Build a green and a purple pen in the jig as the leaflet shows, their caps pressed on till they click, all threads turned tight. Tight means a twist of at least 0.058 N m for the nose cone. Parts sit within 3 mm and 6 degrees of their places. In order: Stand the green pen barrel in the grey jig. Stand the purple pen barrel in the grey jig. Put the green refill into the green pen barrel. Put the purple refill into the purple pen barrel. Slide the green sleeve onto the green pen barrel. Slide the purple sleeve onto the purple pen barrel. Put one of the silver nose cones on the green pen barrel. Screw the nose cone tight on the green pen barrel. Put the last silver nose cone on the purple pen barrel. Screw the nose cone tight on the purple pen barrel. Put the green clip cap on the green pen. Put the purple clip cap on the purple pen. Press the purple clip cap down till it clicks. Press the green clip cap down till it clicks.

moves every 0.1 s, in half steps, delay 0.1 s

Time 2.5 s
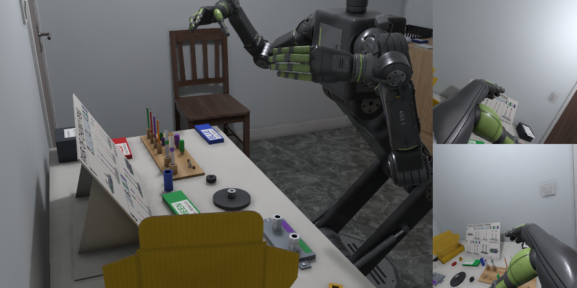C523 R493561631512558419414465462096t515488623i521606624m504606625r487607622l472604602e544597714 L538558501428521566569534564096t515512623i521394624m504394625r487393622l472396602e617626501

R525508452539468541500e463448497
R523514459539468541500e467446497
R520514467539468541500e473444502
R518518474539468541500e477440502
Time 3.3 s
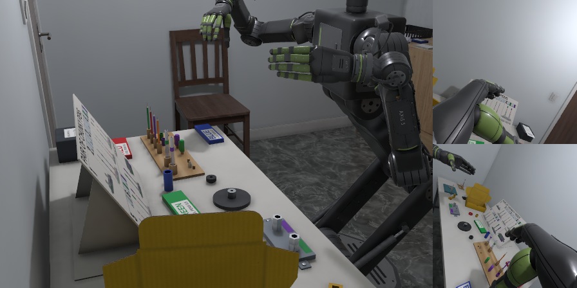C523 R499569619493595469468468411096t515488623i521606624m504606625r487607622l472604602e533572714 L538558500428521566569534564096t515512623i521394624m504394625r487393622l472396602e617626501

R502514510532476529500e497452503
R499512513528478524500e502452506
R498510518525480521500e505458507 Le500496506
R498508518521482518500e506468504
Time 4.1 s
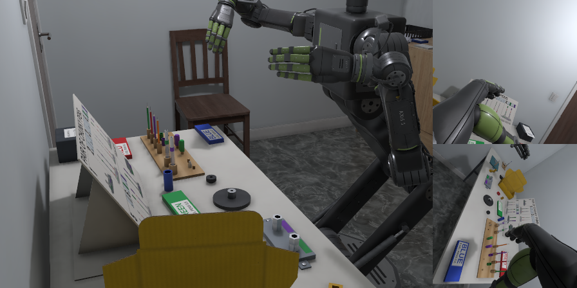C523 R498574626468595498500498400096t515488623i521606624m504606625r487607622l472604602e534558715 L538558501428521566569534564096t515512623i521394624m504394625r487393622l472396602e617626501

R500498504503498503500
hold
hold
hold
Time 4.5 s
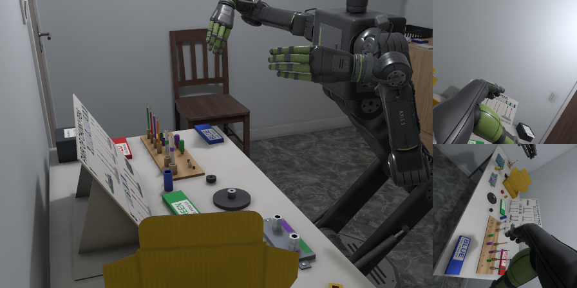C523 R497574627466594500502501400096t515488623i521606624m504606625r487607622l472604602e535557715 L538558500428521566569534564096t515512623i521394624m504394625r487393622l472396602e617626501

hold
hold
R503498501
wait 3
B501502502
B504509507
B509520515
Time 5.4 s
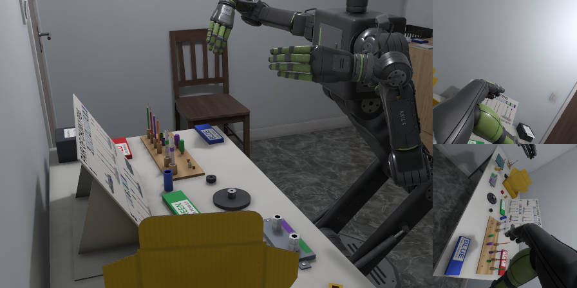C523 R497574625466594499503500400096t515488623i521606624m504606625r487607622l472604602e533557713 L539557500427521565568534565096t515512623i521394624m504394625r487393622l472396602e618626500

R499498492 B513531523
B517540530
B520548536
B523555541
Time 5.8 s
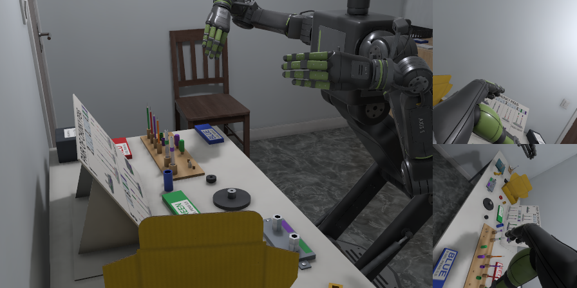C523 R493574598466594496511500401096t515488623i521606624m504606625r487607622l472604602e521557689 L545558476422521559562534570096t515512623i521394624m504394625r487393622l472396602e623626484

B524559544
B525561546
B525561547
B525561547
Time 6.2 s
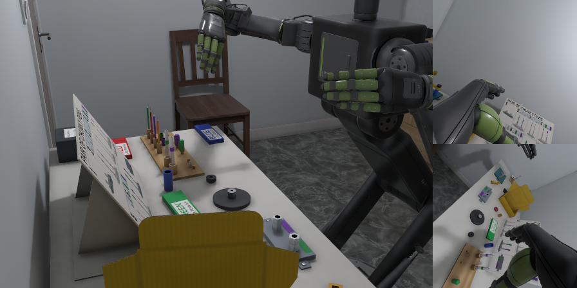C523 R490574554467594492525500403096t515488623i521606624m504606625r487607622l472604602e506557649 L558558441415521548552534578096t515512623i521394624m504394625r487393622l472396602e635626459

B524558544
B522554541
B519547535
B516539530
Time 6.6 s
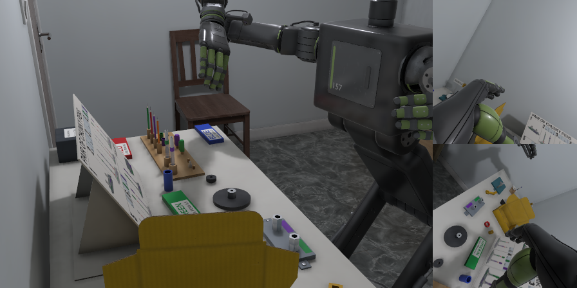C523 R493574514468594488536501407096t515488623i521606624m504606625r487607622l472604602e497557611 L575558410410521537542533584096t515512623i521394624m504394625r487393622l472396602e649626439

B513529522
B509519515
B504509507
hold
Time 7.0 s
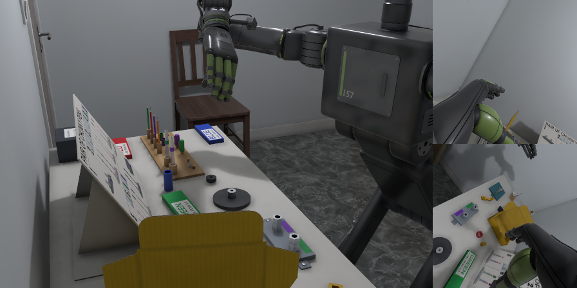C523 R495574499469594487541501409096t515488623i521606624m504606625r487607622l472604602e495557596 L582558399408521533538533586096t515512623i521394624m504394625r487393622l472396602e655626431

hold
hold
hold
hold
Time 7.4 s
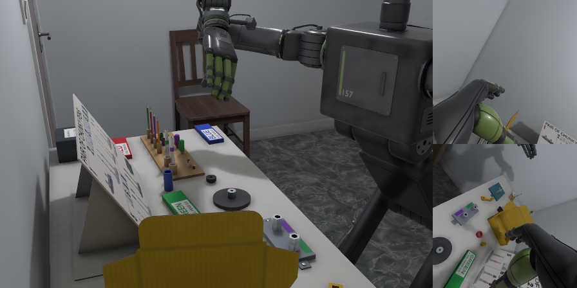C523 R495574501469594486541500409096t515488623i521606624m504606625r487607622l472604602e495557596 L582558400408521533538534586096t515512623i521394624m504394625r487393622l472396602e655626432

hold
hold
hold
hold
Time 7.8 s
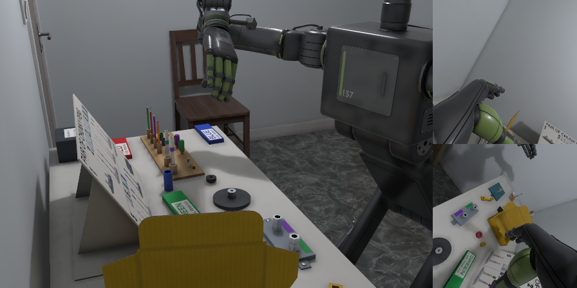C523 R495574500469594486541501409096t515488623i521606624m504606625r487607622l472604602e495557596 L582558400408521533538534586096t515512623i521394624m504394625r487393622l472396602e655626431

Ri499500500m500496500
Ri497500500m500476497r500484501l500495502
Ri496500500m501450480r500456492l502471507
Ri495500500m502446456r502438465l506442491
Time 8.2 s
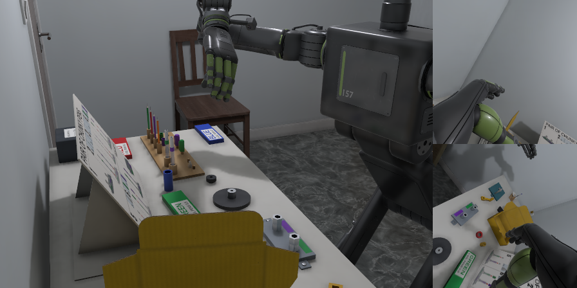C523 R495574500469594486541500409089t515488623i518605624m504578620r487586622l472594606e495557596 L582558400408521533538534586096t515512623i521394624m504394625r487393622l472396602e655626431

Rm502467457r503453448l507442463
Rm501488474r502480458l505468455
Rr501497481l501493468
Rm500499495l500500490
